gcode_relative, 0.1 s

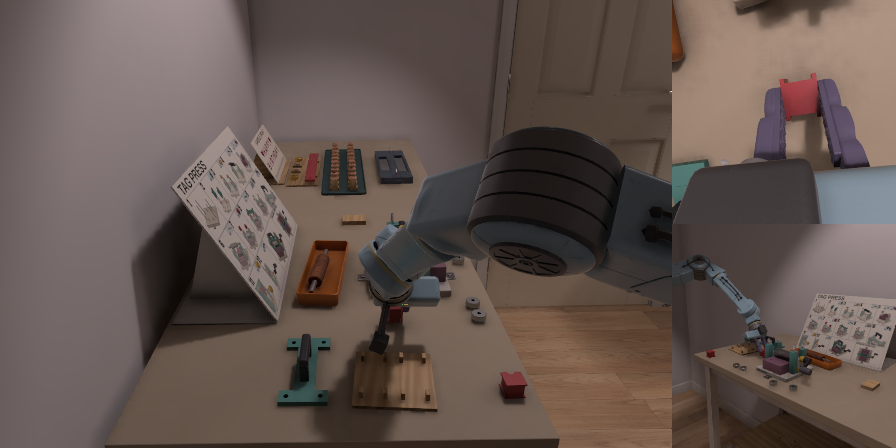R 691 119 40, 48 -37 -79, -61 -79 0, 24. Base. Camera 127 605 529, 76 -51 -41, -57 -82 -3

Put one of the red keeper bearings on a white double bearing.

G91 G1 X1.3 Y-0.5 Z21.5 A-0.2 B0.3 C1.0 S0.4
